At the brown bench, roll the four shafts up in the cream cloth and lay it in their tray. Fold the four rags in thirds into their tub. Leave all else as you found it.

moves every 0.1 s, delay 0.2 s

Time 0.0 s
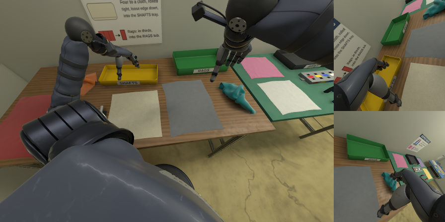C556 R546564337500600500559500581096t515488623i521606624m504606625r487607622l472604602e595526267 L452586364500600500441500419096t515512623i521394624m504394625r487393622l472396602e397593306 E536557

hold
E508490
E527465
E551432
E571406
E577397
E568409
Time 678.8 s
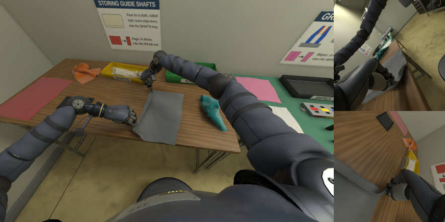C552 R471616393513597519403508522000t514543625i522551626m504549625r487547622l472549609e549566329 L458617321535593515406534508000t514460625i521450625m504455624r487453622l472451609e377590253 E488552

R497493501500500498500 L497494490497501497500
R498493501 L497494489497501497500
R498493501500500498500 L497493490497501497500
R499494501 L498493490497502497500
R499493501499500498500 L498494490496502497500
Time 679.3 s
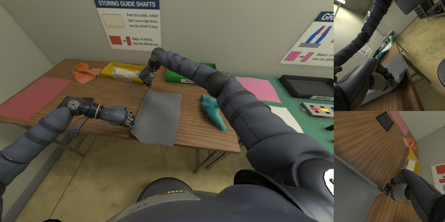C552 R470613393516597518403512522000t514543625i522551626m504549625r487547622l472549609e546563329 L456613316540591510408539508000t514460625i521450625m504455624r487453622l472451609e375589250 E488552

R500494501 L498495490497501498500
R499496501500500499500 L499496493498500499500
L499498497
L500500499
hold
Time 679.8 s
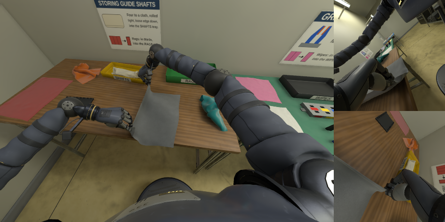C552 R470611393518597517403514522000t514543625i522551626m504549625r487547622l472549609e543562330 L456611312543590506410542508000t513460625i521450625m503454625r487453622l472451609e374589248 E488552

R500500501 L500501499
R496503500501501500500 L495504499499501498500
R492507500502502500500 L490508499498501495500
R489510500502502499500 L488510499498501494500e498502493
R489510499502502499500 L488511500498501495500
R489510499502502500500 L489510500498501495500
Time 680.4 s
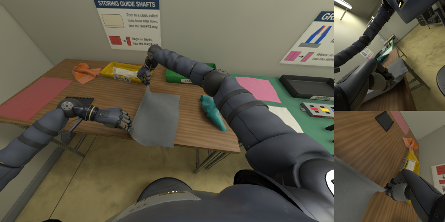C552 R467613393518597518404514524000t514543625i522551626m504549625r487547622l472549609e541563329 L453613312547588504412547508000t513460625i521450625m503454625r487453622l472451609e373590246 E488552

R491510500502502500500 L490510500498501495500
R492510499501502500500 L491510500498501495500
R492509500501502500500 L491510500499500495500
R493509500500502500500 L491510500499500495500
R492509500 L491510500500500496500
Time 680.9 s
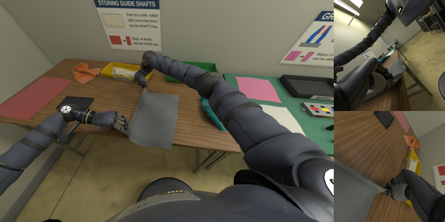C552 R462618392519596520405514527000t514543625i522551626m504549625r487547622l473549609e536564328 L448618312555583501417555508000t513460625i521450625m503454625r487453622l472451609e374592244 E488552

R493509500500501500500 L492510500500500496500
R493508500 L493509500499500496500
R496505500501501500500 L496505500
L499502499500500499500
hold
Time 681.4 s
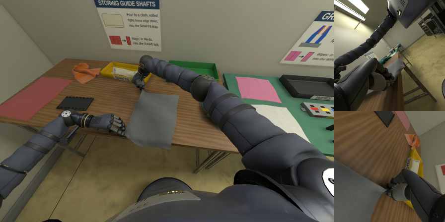C552 R458622392520596519405514530000t514543625i522551626m504549625r487547622l472549609e531566326 L444623312562579500421561507000t513460625i521451625m503454625r487453622l472451609e376595243 E488552

R501500500
L500500500
hold
hold
hold
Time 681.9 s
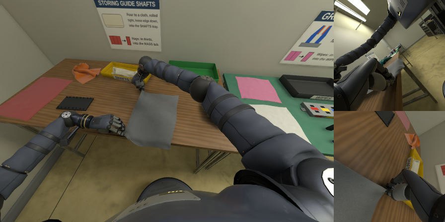C552 R458622392520596519406514530000t514543625i522551626m504549625r487547622l473549609e531566326 L444623312562578500422562507000t513460625i521451625m503454625r487453622l472451609e375595242 E488552

hold
R501500500
Ri498492497m501498499 Lt503486495m501502499r500499500l500499500
R501499501t502506498i498497499m500502500r500504500l499504501 L500498500t503492497i500501499m500497500r500495500l499496500
R500498501t502499499i499503500m500504500r500507500l499505500 L499496500t502498499i500495501m500494501r500493500l500495500
R500496500t502487500i499512500m500510500r500516500l499515501 L497494500t502510500i500486501m499481503r500487500l500486500
R500494499t502495500i500504499m500505500r500506500l501505500 L496494500t503502500i500494500m500492501r500495500l500494500
R500491499t501488500i500512499m500511501r500508499l501508500 L494493501t502511500i500490498m501486500r500490500l500492500
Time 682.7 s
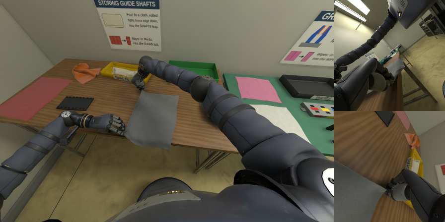C552 R458622392520596519406514530000t513541624i521552626m504552625r487552622l472553609e532566326 L444622312562579500422562507000t513460624i521448626m504451625r487448622l472447609e375594242 E488552

R499488499t500497500i500504499m500504500r500502500 L492492501t501502500i500497499m501498499r500497500
R501484498t500492500i500509500m500509500r500509500l500509500 L491490502t500510500i500490500m500491500r500490500l501491500
R504481496499502500500t500497500i500503500m500504500r500505500l500506500e510488504 L492486503500499502500t500504500i500496500m500497500r500496500l501494500
R509477494499505502500t500493500i500506500m500507500r500507500l500508500e521487506 L495481503500496508500t500507500i500493500m500494500r500492500l500492500
R512475492499508504500t500496500l500505500e527488507 L498477504500493513500t500503500i500497500m500497500r500496500l500496500
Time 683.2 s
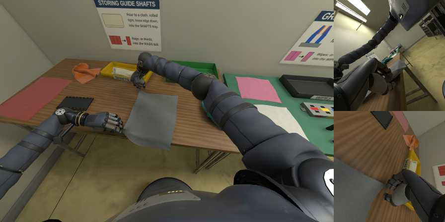C552 R458616392520596519406514530020t515530624i521565625m504564625r487565622l472566610e534562328 L440617313562579500422562507021t515471625i521435625m504435626r487435622l472434609e374592242 E488552

R516476491499509504500t500495500i500505500m500505500r500505500l500505500 L502476506500492515500t500505500i500495500m500496500r500495500l500495500
R518480489499510504500t500496500i500504500l500503500 L504479509500491514500m500497500l500496500
R519486488499512504500m500502500 L505485512498488509500t500503500l500497500
R518492487499514504500m500502500r500501500l500502500 L506491514496486505500t500502500i500499500m500498500r500499500
R518497486499515504500m500501500r500501500 L507496516496484503500e498492504
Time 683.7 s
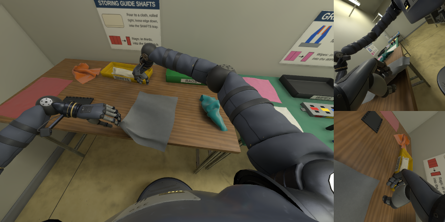C552 R466604387516597515411508545033t515523624i521571625m504571625r487572622l472574610e550557330 L439607317542591507410542495033t515477624i521429625m504429626r487428622l472426609e369583243 E488552

R518500485498515504500t500499500i500501500m500501500r500501500 L508498517496484503500t500501500i500499500r500499500l500499500
R519502485498515503500 L508499518495484503500
R520502485499515503500t500499500m500501500r500501500 L509500519495484503500t500501500m500499500r500499500l500499500
R520501485499514503500 L509500518495485504500
R520501485499514504500t500499500i500501500m500501500r500501500l500501500 L509500518496485504500t500501500i500499500r500499500l500499500
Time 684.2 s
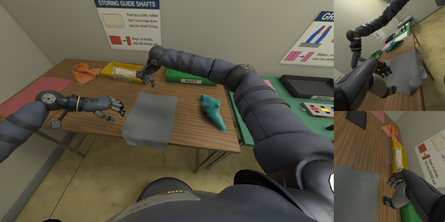C552 R476603379513599510426503567036t515521624i521573625m504572625r487573622l472575610e564558330 L442605326534594509413535465036t515479624i521427625m504427626r487427622l472425609e369580247 E488552

R520501485499515504500 L509500518496484503500
R519501485498515503500t500499500m500501500r500501500e518499496 L509500518495484503500t500501500m500499500r500499500l500499500
R518501485498514503500 L508499518495484504500
R519501485499514503500t500499500i500501500m500501500r500501500l500501500 L508499518496484504500t500501500i500499500r500499500l500499500
R519501484499515504500 L508499518496484503500t500501500
